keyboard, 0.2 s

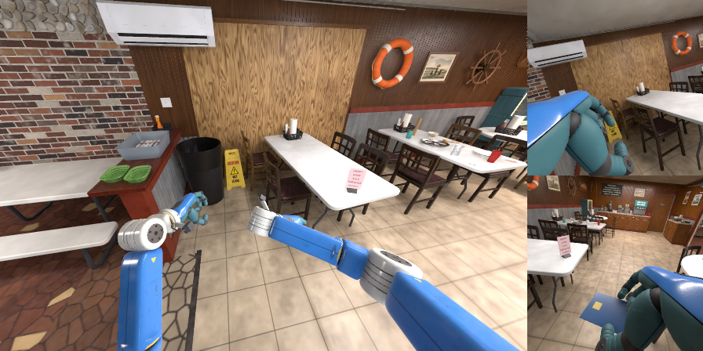R 98 530 490, 0 82 57, 100 0 1, 31, tips 16 16 108, 16 78 108, 7 45 62. L -193 422 454, 45 77 46, 19 42 -89, 18, tips 17 -24 106, 17 -70 107, 6 -44 74. Base. Head 0 31. Camera 1673, 0 52 85, 100 0 0

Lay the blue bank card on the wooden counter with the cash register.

R> x15 B 47 -2 -3.1
